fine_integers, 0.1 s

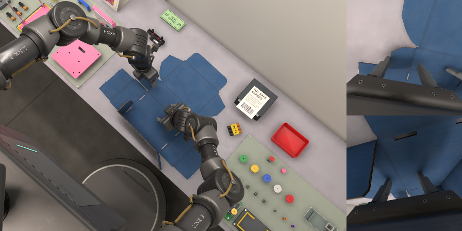R 484 6 18, 8 53 -85, -99 14 -1, 70. L 548 152 38, 0 -6 -100, -13 -99 6, 72. Base. Camera 244 -231 1222, 20 17 -97, 62 -79 -1
48395,582,1806,-17568,20098,5028,6956,54755,15232,3787,30740,-2050,86,7198,0,0,0

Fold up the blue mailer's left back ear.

48346,882,420,-17514,20047,4770,7000,54505,13022,5571,30436,-2025,-36,7041,4,0,6
